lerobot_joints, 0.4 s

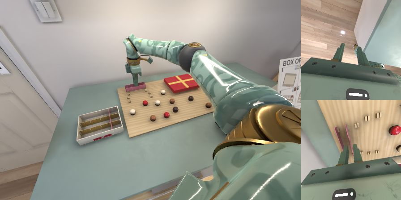R joints 107 45 -96 55 -119 104 -86, 646 -417 862, 2 0 -100, -89 45 -1, 15. L joints 95 39 -70 97 131 -131 -103, 551 201 899, 0 -1 -100, -45 -89 1, 38. Torso joints 200. Base. Head -46 42. Camera 188 -61 1239, 51 -54 -67, -72 -69 0
{"right_j1.pos": 107.0, "right_j2.pos": 44.9, "right_j3.pos": -95.7, "right_j4.pos": 55.5, "right_j5.pos": -119.1, "right_j6.pos": 104.4, "right_j7.pos": -85.6, "right_grip.pos": 14, "left_j1.pos": 94.6, "left_j2.pos": 39.2, "left_j3.pos": -70.0, "left_j4.pos": 97.3, "left_j5.pos": 131.3, "left_j6.pos": -130.9, "left_j7.pos": -103.0, "left_grip.pos": 35, "t1.pos": 199.5, "forward.pos": 0.0, "left.pos": 0.0, "turn_left.pos": 0.0, "pan.pos": -46.4, "tilt.pos": 41.7}

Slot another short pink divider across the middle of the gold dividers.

{"right_j1.pos": 104.3, "right_j2.pos": 44.6, "right_j3.pos": -95.0, "right_j4.pos": 54.8, "right_j5.pos": -118.6, "right_j6.pos": 101.5, "right_j7.pos": -84.6, "right_grip.pos": 14, "left_j1.pos": 94.6, "left_j2.pos": 39.3, "left_j3.pos": -70.0, "left_j4.pos": 97.3, "left_j5.pos": 131.4, "left_j6.pos": -130.9, "left_j7.pos": -103.0, "left_grip.pos": 35, "t1.pos": 199.5, "forward.pos": 0.1, "left.pos": 0.1, "turn_left.pos": 0.0, "pan.pos": -46.3, "tilt.pos": 41.6}
